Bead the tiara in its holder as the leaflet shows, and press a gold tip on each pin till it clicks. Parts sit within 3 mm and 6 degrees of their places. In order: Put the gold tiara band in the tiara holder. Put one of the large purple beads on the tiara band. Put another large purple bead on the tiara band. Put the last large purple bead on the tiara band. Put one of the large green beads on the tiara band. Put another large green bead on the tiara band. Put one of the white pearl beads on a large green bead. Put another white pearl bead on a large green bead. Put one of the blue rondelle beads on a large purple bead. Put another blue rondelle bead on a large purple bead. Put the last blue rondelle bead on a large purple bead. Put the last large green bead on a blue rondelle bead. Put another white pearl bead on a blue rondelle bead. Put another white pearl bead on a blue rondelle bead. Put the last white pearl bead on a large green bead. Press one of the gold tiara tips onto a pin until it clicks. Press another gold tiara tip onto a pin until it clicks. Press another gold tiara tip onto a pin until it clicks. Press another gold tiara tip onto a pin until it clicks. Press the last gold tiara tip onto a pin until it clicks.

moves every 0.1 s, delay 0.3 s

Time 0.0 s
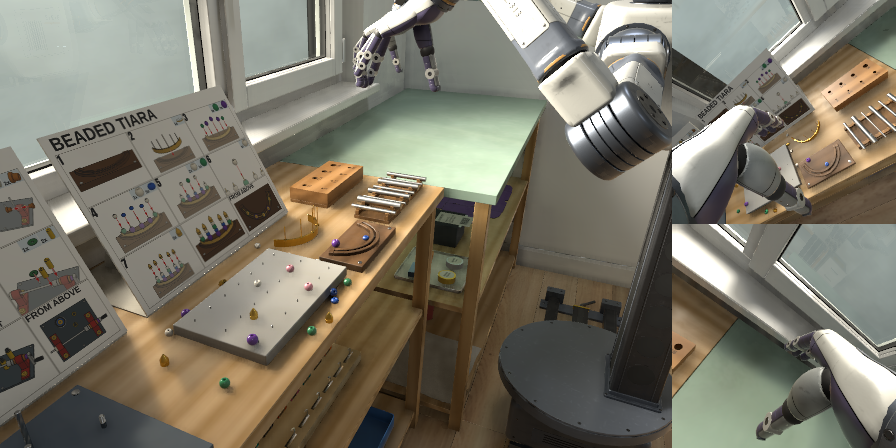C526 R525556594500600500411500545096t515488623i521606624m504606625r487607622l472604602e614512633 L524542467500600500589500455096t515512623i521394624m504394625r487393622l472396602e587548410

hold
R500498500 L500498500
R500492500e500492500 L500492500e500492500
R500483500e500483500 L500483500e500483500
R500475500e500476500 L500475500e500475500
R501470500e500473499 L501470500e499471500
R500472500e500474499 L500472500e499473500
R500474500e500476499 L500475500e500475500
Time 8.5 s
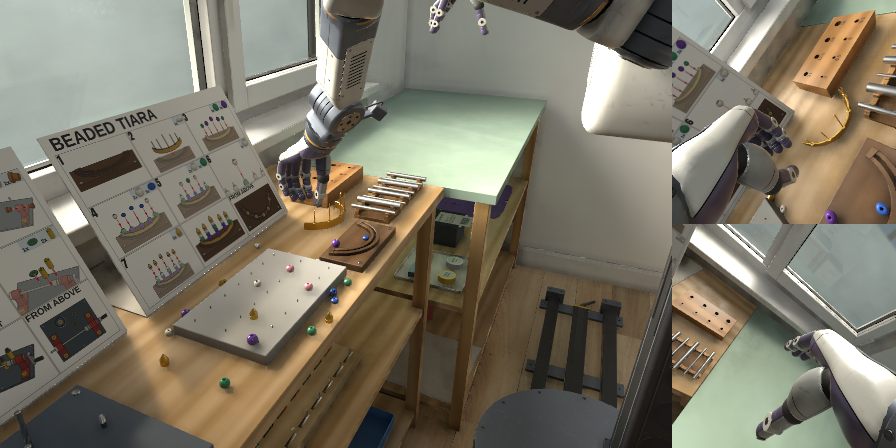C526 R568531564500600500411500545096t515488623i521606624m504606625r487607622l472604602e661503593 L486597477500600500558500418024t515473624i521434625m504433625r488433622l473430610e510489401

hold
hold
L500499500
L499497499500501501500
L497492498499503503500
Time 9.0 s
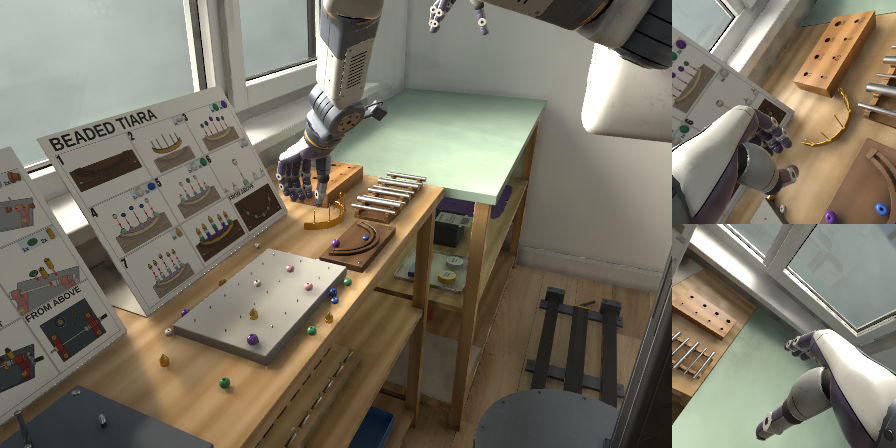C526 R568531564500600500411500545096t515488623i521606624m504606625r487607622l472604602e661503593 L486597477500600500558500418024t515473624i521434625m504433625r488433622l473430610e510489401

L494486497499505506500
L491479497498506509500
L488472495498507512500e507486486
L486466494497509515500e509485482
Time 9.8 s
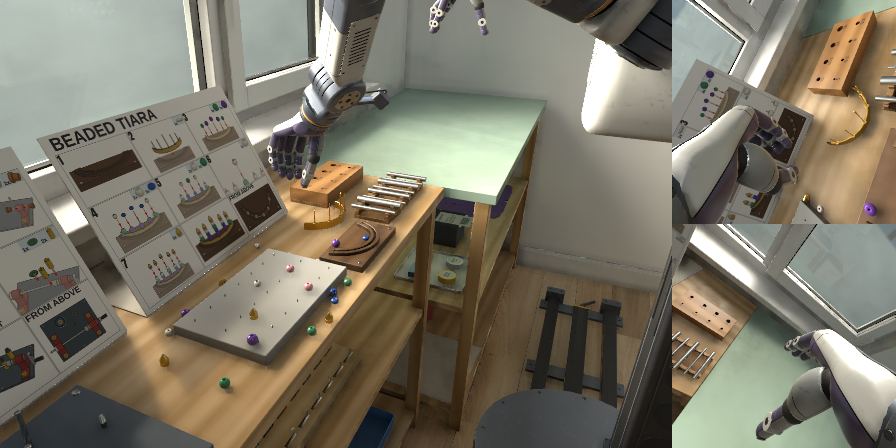C526 R568531564500600500411500545096t515488623i521606624m504606625r487607622l472604602e661503593 L480584474480598497546507412024t515473624i521434625m504433625r488433622l473430610e513483396

L488437486492513526500e522481467
L490433483491511527500e525483464
L493433478492507525500e527486463
L496437473495502520500e529490461
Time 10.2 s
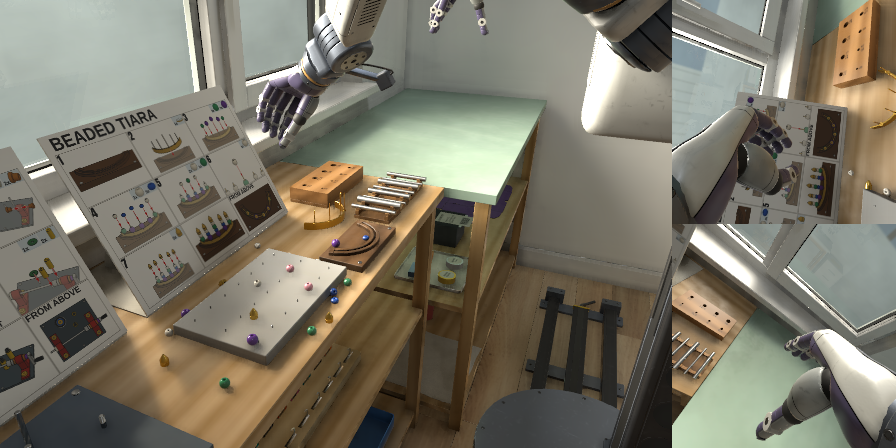C526 R568531564500600500411500545096t515488623i521606624m504606625r487607622l472604602e661503593 L472559469447584495525510404024t515473624i521434625m504433625r488433622l473430610e521474382

L499444466501495512500e531494459
L501459458508486501500e531501458
L501477448517476488500e531509457
L500501437526465476500e530520455
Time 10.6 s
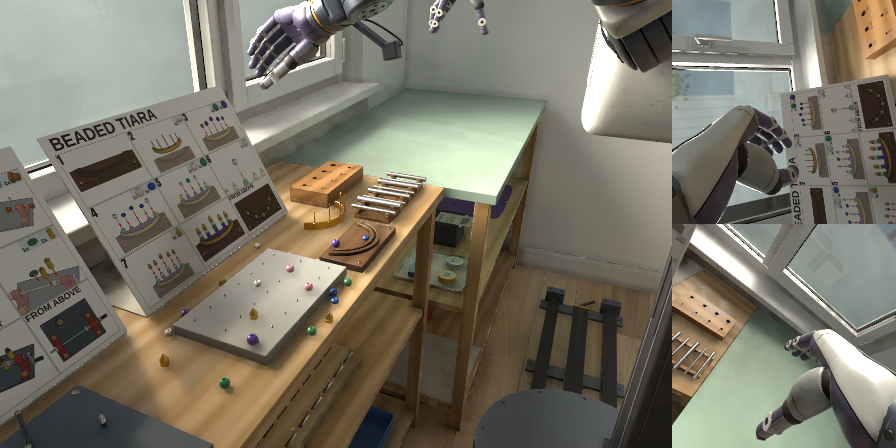C526 R568531564500600500411500545096t515488623i521606624m504606625r487607622l472604602e661503593 L470534459426567492518509402024t515473624i521434625m504433625r488433622l473430610e532470367

L500528429532456466500e526532456
L502554426532451462500e520543460
L508573430526453462500e514550467
L518585439517459464500e510557473
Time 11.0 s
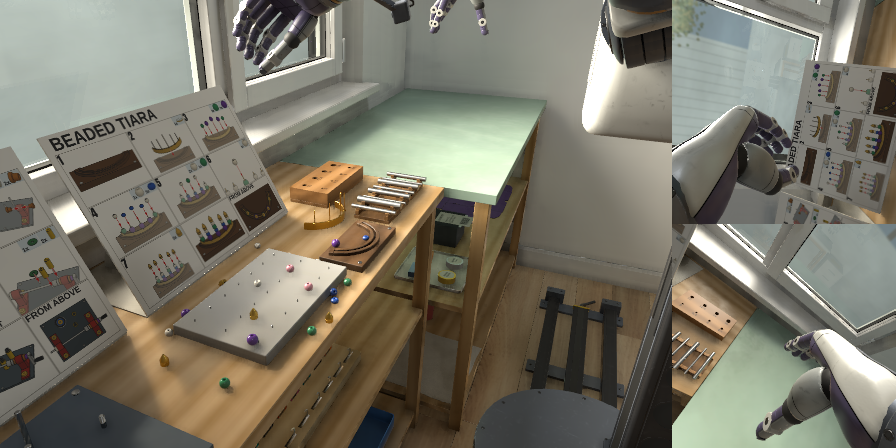C526 R569531564500600500411500545096t515488623i521606624m504606625r487607622l472604602e661503593 L471533436451586490560526425024t515473624i521434625m504433625r488433622l473430610e544477350

L528585454508469467500e507563478
L533570476502483474500e503563487
L531544499498497484500e498559496
L523516518496510495500e495553501
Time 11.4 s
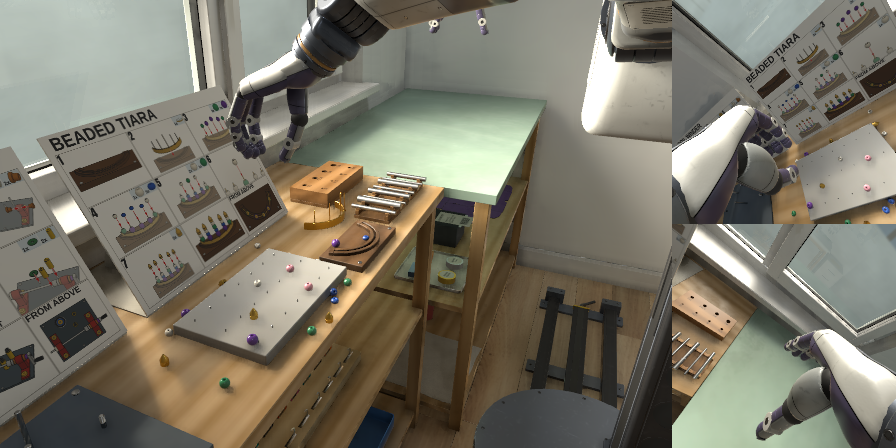C526 R568531564500600500411500545096t515488623i521606624m504606625r487607622l472604602e661503593 L479563414499600501596501473024t515473624i521434625m504433625r488433622l473430610e549499338

L514492528495517504500e492547506
L506476531494521510500e489539509
L504468530494522513500
L502465528494521515500
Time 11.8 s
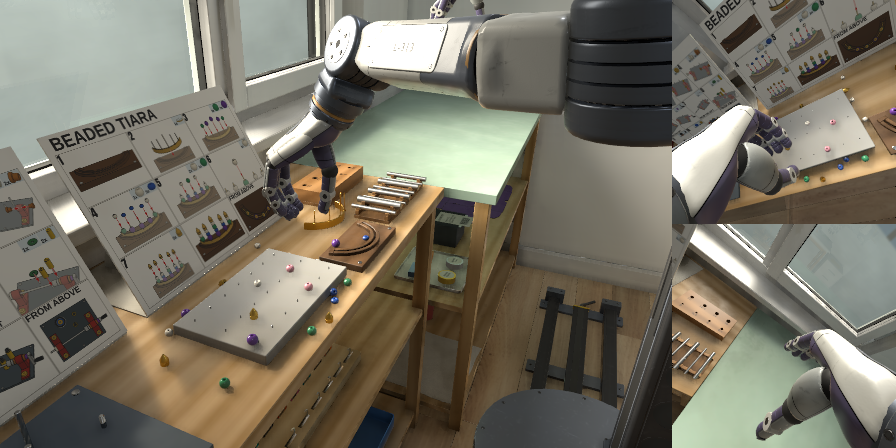C526 R568531564500600500411500545096t515488623i521606624m504606625r487607622l472604602e661503593 L489573416512599499595488470024t515473624i521434625m504433625r488433622l473430610e548515337

L501465525494519515500
L502466522494517515500
L502469519495515513500
L503471516495513512500
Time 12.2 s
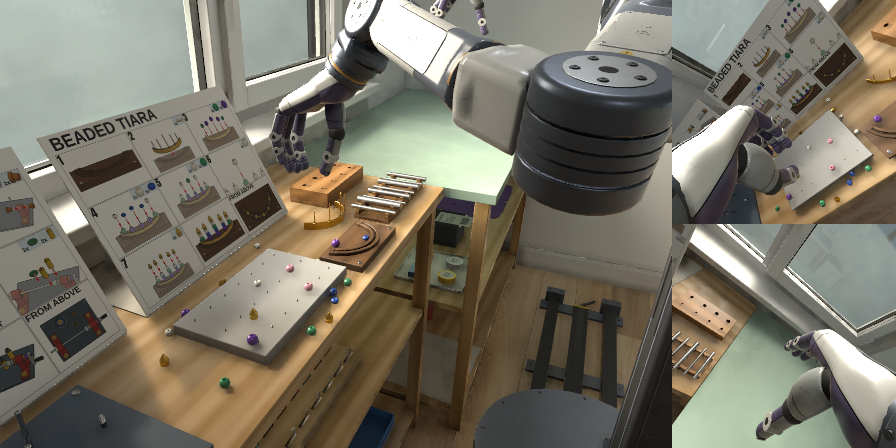C526 R568531564500600500411500545096t515488623i521606624m504606625r487607622l472604602e661503593 L489559428490599489582502443024t515473624i521434625m504433625r488433622l473430610e542530343

L503475514496511511500
L503479511496508510500
L502483508497506508500e492506509
L501488506498504505500e493505508
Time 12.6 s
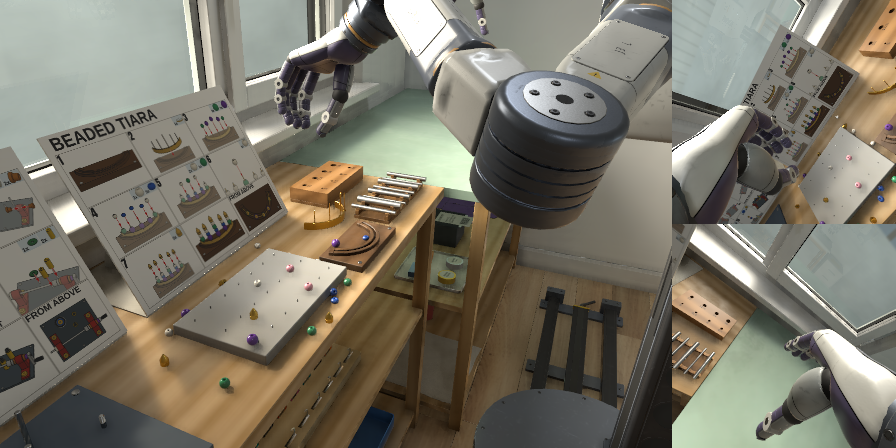C526 R568531564500600500411500545096t515488623i521606624m504606625r487607622l472604602e661503593 L490548435471595486569510428024t515473624i521434625m504433625r488433622l473430610e537533348

L501493503499503503500e497504504
Le499501502
L500499500
hold
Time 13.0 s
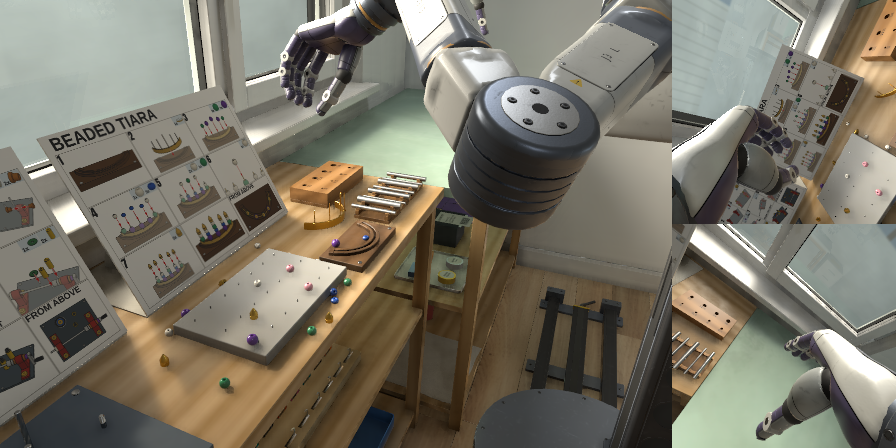C526 R568531564500600500411500545096t515488623i521606624m504606625r487607622l472604602e661503593 L490542437462591485563514424024t515473624i521434625m504433625r488433622l473430610e534535351

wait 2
L501504506500500499500
L501509512501500497500
L502517522502501495500
L502524529502502494500
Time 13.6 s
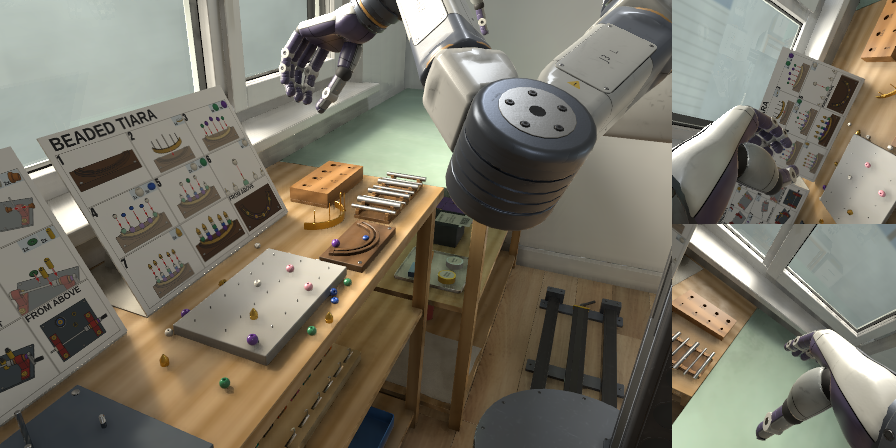C526 R568531564500600500411500545096t515488623i521606624m504606625r487607622l472604602e661503593 L490542437462591485563514423024t515473624i521434625m504433625r488433622l473430610e534536351

L503530537502503493500
L504533542503503491500
L505535545503503490500
L504535545503502490500
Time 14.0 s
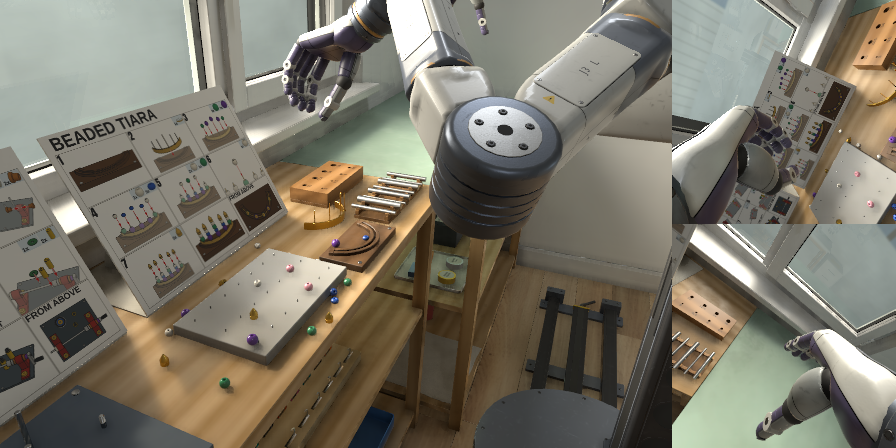C526 R568531564500600500411500545096t515488623i521606624m504606625r487607622l472604602e661503593 L491549446468594488562511423024t515473624i521434625m504433625r488433622l473430610e529544361

L504535545503502491500
L504535545504503491500
L505536545504503491500
L504536544504503491500
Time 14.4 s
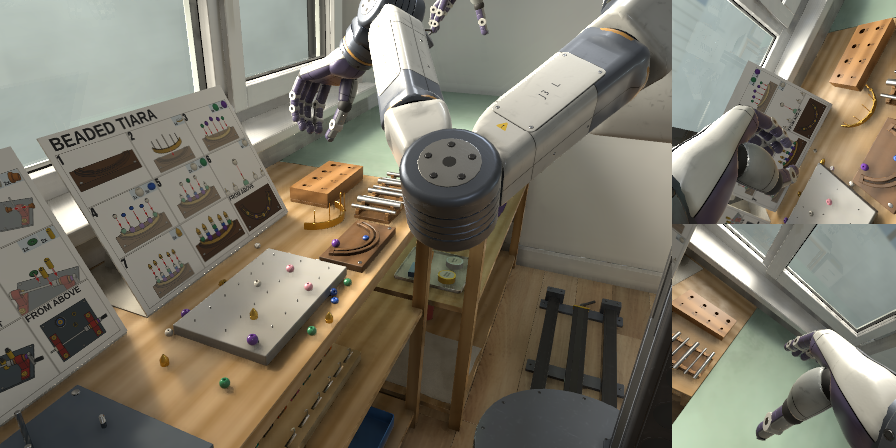C526 R568531564500600500411500545096t515488623i521606624m504606625r487607622l472604602e661503593 L493561461479597492561507421024t515473624i521434625m504433625r488433622l473430610e526552372

L504538541503503490500
L503539536503503490500
L503541528503502493500
L502539520
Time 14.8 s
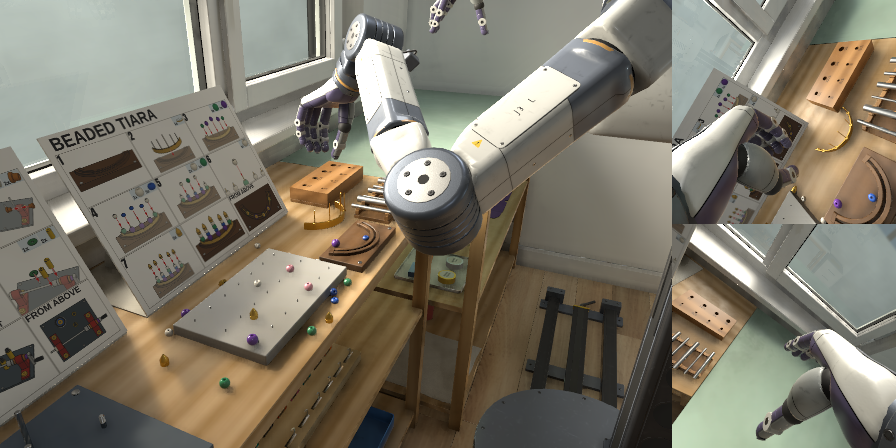C526 R568531564500600500411500545096t515488623i521606624m504606625r487607622l472604602e661503593 L495577481492600497558502419024t515473624i521434625m504433625r488433622l473430610e526563389

L501531510
L501522505
L500512501
L500505500
